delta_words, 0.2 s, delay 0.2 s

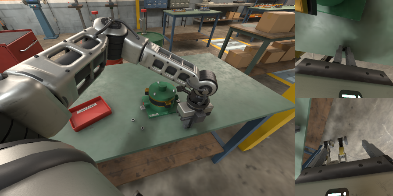R 347 205 46, 0 100 0, 83 0 -56, 110. L 164 409 277, 0 100 0, 97 0 24, 12. Base. Head 34 43. Camera 1272, 0 68 73, 100 0 0

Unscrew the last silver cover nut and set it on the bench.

R right 0 L down 1 tipaway 0 open 15 B500500500
